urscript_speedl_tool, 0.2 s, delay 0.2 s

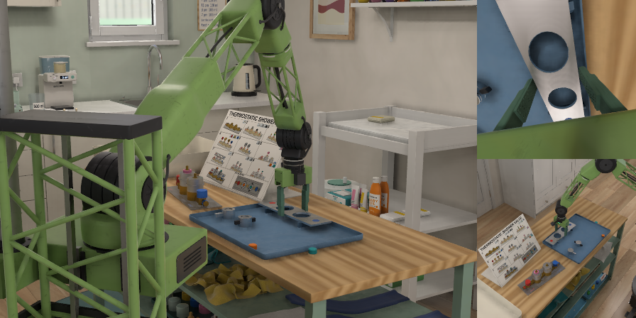R 169 601 2121, 0 100 0, 86 0 51, 79. Base. Camera 628, 0 20 98, 100 0 0

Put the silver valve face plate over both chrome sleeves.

speedl(in_tool([0.000, 0.000, 0.000, 0.00, 0.00, 0.00]), a=5)
rq_move(94)
set_base([0.000, 0.000, 0.00])
